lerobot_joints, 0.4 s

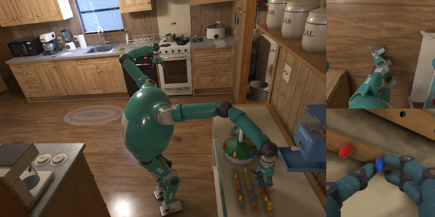R joints 115 55 131 61 62 71 7, 388 -696 41, 0 0 -100, 1 100 0, 9, tips 0 -13 145, 12 12 147, -12 12 146. L joints 76 146 -54 111 -52 93 -32, 237 525 269, 0 0 -100, 89 -46 0, 126, tips 0 75 145, 12 -74 147, -12 -74 147. Torso joints 435. Base. Camera -233 -1244 1000, 22 82 -53, 94 -32 -12
{"right_j1.pos": 114.5, "right_j2.pos": 55.2, "right_j3.pos": 130.9, "right_j4.pos": 61.1, "right_j5.pos": 62.4, "right_j6.pos": 71.5, "right_j7.pos": 7.2, "right_grip.pos": 7, "right_thumb_x.pos": 0.0, "right_thumb_y.pos": -13.5, "right_thumb_z.pos": 145.1, "right_index_x.pos": 11.5, "right_index_y.pos": 12.1, "right_index_z.pos": 146.8, "right_middle_x.pos": -11.5, "right_middle_y.pos": 12.2, "right_middle_z.pos": 146.2, "left_j1.pos": 76.0, "left_j2.pos": 145.7, "left_j3.pos": -54.3, "left_j4.pos": 111.0, "left_j5.pos": -52.4, "left_j6.pos": 93.0, "left_j7.pos": -32.0, "left_grip.pos": 100, "left_thumb_x.pos": 0.0, "left_thumb_y.pos": 75.1, "left_thumb_z.pos": 145.4, "left_index_x.pos": 11.5, "left_index_y.pos": -74.0, "left_index_z.pos": 146.6, "left_middle_x.pos": -11.5, "left_middle_y.pos": -74.0, "left_middle_z.pos": 146.6, "t1.pos": 435.3, "forward.pos": 0.0, "left.pos": 0.0, "turn_left.pos": 0.0}

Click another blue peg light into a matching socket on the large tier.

{"right_j1.pos": 114.3, "right_j2.pos": 55.5, "right_j3.pos": 130.9, "right_j4.pos": 60.6, "right_j5.pos": 62.3, "right_j6.pos": 71.7, "right_j7.pos": 7.4, "right_grip.pos": 6, "right_thumb_x.pos": 0.0, "right_thumb_y.pos": -14.1, "right_thumb_z.pos": 145.2, "right_index_x.pos": 11.5, "right_index_y.pos": 13.4, "right_index_z.pos": 146.6, "right_middle_x.pos": -11.5, "right_middle_y.pos": 6.0, "right_middle_z.pos": 146.3, "left_j1.pos": 76.0, "left_j2.pos": 145.7, "left_j3.pos": -54.3, "left_j4.pos": 111.0, "left_j5.pos": -52.4, "left_j6.pos": 93.0, "left_j7.pos": -32.1, "left_grip.pos": 100, "left_thumb_x.pos": 0.0, "left_thumb_y.pos": 75.1, "left_thumb_z.pos": 145.4, "left_index_x.pos": 11.5, "left_index_y.pos": -74.0, "left_index_z.pos": 146.6, "left_middle_x.pos": -11.5, "left_middle_y.pos": -74.0, "left_middle_z.pos": 146.6, "t1.pos": 435.3, "forward.pos": 0.0, "left.pos": 0.0, "turn_left.pos": 0.0}
